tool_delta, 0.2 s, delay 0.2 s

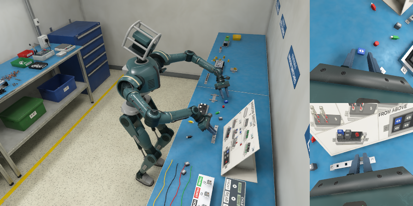R 327 1041 1070, 67 70 -25, -35 0 -94, 11. L 508 1053 1491, 21 73 -65, -95 -1 -32, 37. Base. Camera 1101, -4 59 81, 100 6 0

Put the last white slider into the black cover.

R507426447500500500497 L500500500 B500500500
